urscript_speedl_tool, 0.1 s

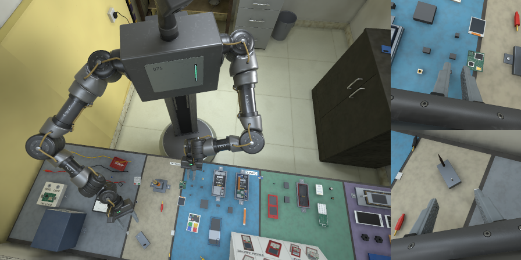R -348 1033 -35, 28 74 -61, -91 0 -42, 63. L -52 1065 189, -8 79 -61, -99 0 13, 19. Base. Camera 1113, -2 91 40, 100 3 0

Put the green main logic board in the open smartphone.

speedl(in_tool([0.000, 0.000, 0.000, 0.00, 0.00, 0.00]), a=5) # right
rq_move(110) # right
speedl(in_tool([0.016, 0.068, 0.080, -0.02, 0.00, -0.03]), a=5) # left
rq_move(211) # left
set_base([0.000, 0.000, 0.00])
